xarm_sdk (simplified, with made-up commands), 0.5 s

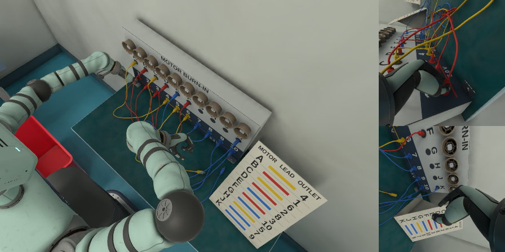R 463 -217 302, -2 -57 -82, 100 -3 1, 12, tips 13 22 104, 13 57 105, 6 36 62. L 656 298 65, 57 3 -82, -4 100 0, 2, tips 13 -29 104, 14 -49 106, 6 -38 52. Base. Camera 235 -391 1075, 36 27 -89, 66 -75 4
right.set_servo_cartesian([463.4, -217.1, 302.5, 179.6, 34.9, 87.8])
right.set_gripper_position(128)
right.move_thumb(12.5, 21.8, 104.0)
right.move_index(13.1, 56.6, 105.4)
right.move_middle(5.6, 36.5, 61.8)
left.set_servo_cartesian([656.1, 297.5, 65.4, 179.7, 34.6, -177.9])
left.set_gripper_position(25)
left.move_thumb(12.9, -28.5, 104.4)
left.move_index(13.5, -48.7, 105.5)
left.move_middle(5.5, -38.2, 52.3)
base.move(0.0, 0.0, 0.0)

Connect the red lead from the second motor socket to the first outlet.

right.set_servo_cartesian([463.7, -216.9, 302.3, 179.7, 35.0, 87.9])
right.set_gripper_position(132)
right.move_thumb(12.3, 21.7, 104.0)
right.move_index(12.9, 57.1, 105.4)
right.move_middle(5.5, 36.5, 62.0)
left.set_servo_cartesian([660.3, 298.7, 64.5, 179.7, 34.7, -177.9])
left.set_gripper_position(4)
left.move_thumb(15.9, -57.0, 90.2)
left.move_index(18.4, -21.4, 90.7)
left.move_middle(5.5, -37.8, 52.7)
base.move(0.1, 0.2, 0.0)
